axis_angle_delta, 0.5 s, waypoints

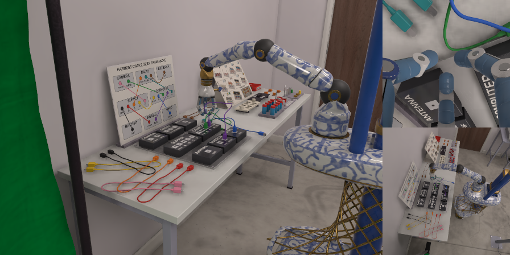R 670 -26 877, 0 0 -100, -58 81 0, 22, tips 0 -19 147, 16 9 146, -16 9 146. Base. Camera -103 1365 1375, 49 -80 -34, -85 -53 0

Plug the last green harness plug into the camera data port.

position: 0.2 0.1 -5.4; rotation: -0.07 0.01 -1.00 5.0; gripper: 2.2; thumb: 0.0 -0.1 -0.1; index: 0.0 0.0 0.0; middle: -0.1 0.0 0.0
base: 0.0 0.0 0.0
